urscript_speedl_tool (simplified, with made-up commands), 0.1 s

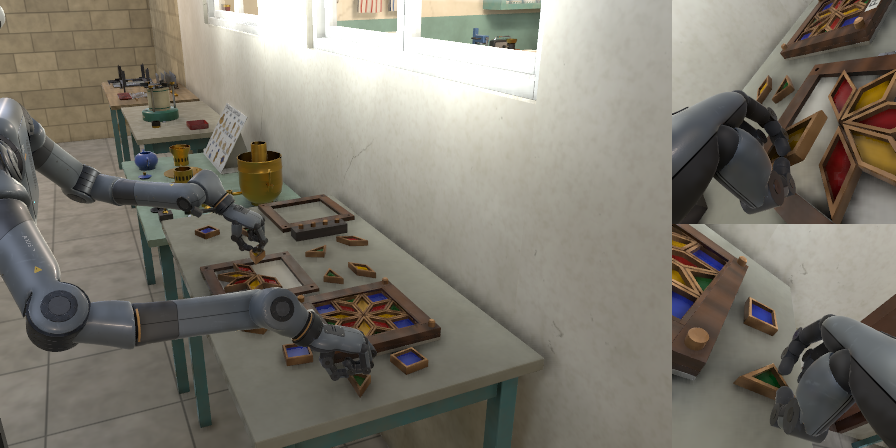R 22 696 977, 21 98 3, 97 -21 14, 4, tips 17 32 107, 25 61 109, 6 44 75, -13 40 67. L -233 670 1506, 15 99 -2, -97 15 18, 0, tips 17 -38 107, 25 -54 109, 6 -45 64, -14 -43 56. Base. Camera 1547, -1 37 93, 100 2 0

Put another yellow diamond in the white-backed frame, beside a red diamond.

right: speedl(in_tool([0.000, 0.000, 0.000, 0.00, 0.00, 0.00]), a=5)
right: rq_move(244)
right: set_thumb([0.000, 0.000, 0.000])
right: set_index([0.000, 0.000, 0.000])
right: set_middle([0.000, 0.000, 0.000])
right: set_ring([0.000, 0.000, 0.000])
left: speedl(in_tool([0.005, -0.002, 0.009, 0.00, 0.00, 0.00]), a=5)
left: rq_move(255)
left: set_thumb([0.000, 0.000, 0.000])
left: set_index([0.000, 0.000, 0.000])
left: set_middle([0.000, 0.000, 0.000])
left: set_ring([0.000, 0.000, 0.000])
set_base([0.000, 0.000, 0.00])
